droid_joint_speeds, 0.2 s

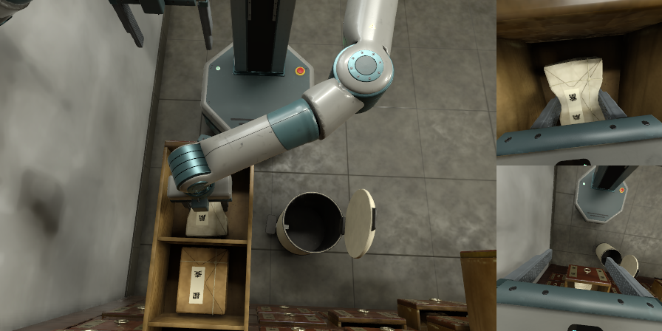R joints 96 39 -59 131 -62 112 -81, 404 -182 1115, 0 0 -100, 0 100 0, 128. L joints 86 -5 -94 60 -97 83 -111, 693 -121 859, 10 1 -100, -6 100 0, 71. Torso joints 666. Camera 821 -16 1671, -28 -1 -96, -4 100 0

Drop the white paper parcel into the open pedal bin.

[0.00, 0.00, 0.00, 0.01, 0.00, 0.00, 0.01, 0.00, 0.21, 0.04, 0.10, 0.12, 0.13, 0.18, 0.05, 0.45, 0.000]
